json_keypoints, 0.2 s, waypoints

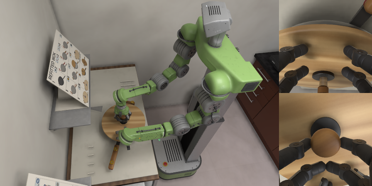R 512 13 171, 0 1 -100, -96 29 1, 36, tips 18 -25 147, 18 26 146, -18 7 141, -18 -7 141. L 506 109 135, 1 -52 -86, 100 3 -1, 50, tips 18 33 146, 18 -33 147, -18 -33 147, -18 33 147. Base. Camera 539 723 1327, -12 -62 -78, -99 16 2
{"right": {"points": [512.5, 12.5, 291.0, 538.7, 5.3, 170.8, 485.5, 21.3, 171.1], "thumb": [18.4, -25.2, 146.5], "index": [18.4, 26.4, 146.3], "middle": [-18.4, 7.0, 141.0], "ring": [-18.4, -7.3, 141.1]}, "left": {"points": [504.4, 171.5, 237.8, 540.5, 110.5, 134.9, 470.9, 108.4, 135.3], "thumb": [18.2, 32.8, 146.4], "index": [18.4, -32.8, 146.5], "middle": [-18.4, -33.4, 147.0], "ring": [-18.4, 33.4, 146.6]}, "base": [0.0, 0.0, 0.000]}

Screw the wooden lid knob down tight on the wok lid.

{"right": {"points": [524.6, 2.3, 291.0, 532.2, -16.0, 170.8, 517.0, 22.4, 171.1], "thumb": [18.5, -10.7, 142.1], "index": [18.4, 5.6, 139.9], "middle": [-18.4, 5.4, 140.2], "ring": [-18.4, -5.5, 140.2]}, "left": {"points": [501.5, 171.2, 232.0, 539.4, 110.1, 129.4, 467.4, 108.2, 129.2], "thumb": [18.8, 33.1, 146.2], "index": [18.4, -35.7, 147.8], "middle": [-18.4, -33.3, 147.1], "ring": [-18.4, 33.2, 146.5]}, "base": [-0.1, -0.4, 0.000]}
